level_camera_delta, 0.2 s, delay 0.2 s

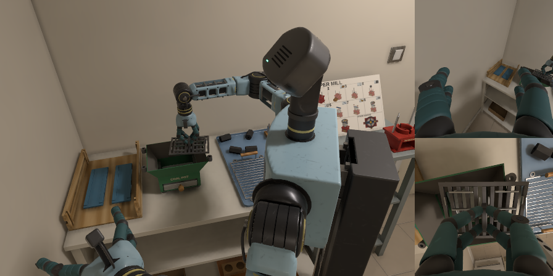R -121 679 1055, 1 100 9, 100 -1 1, 3, tips 19 -9 129, 19 10 130, -19 10 130, -19 -9 130. L -227 407 318, -69 21 69, 69 -6 72, 112, tips 19 66 131, 19 -66 131, -19 -66 131, -19 66 131. Base. Camera 897, -3 54 84, 100 6 0

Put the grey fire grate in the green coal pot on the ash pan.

R438534479502480501497t500526483i500459466m500460468r500539468 L500500499500500500500
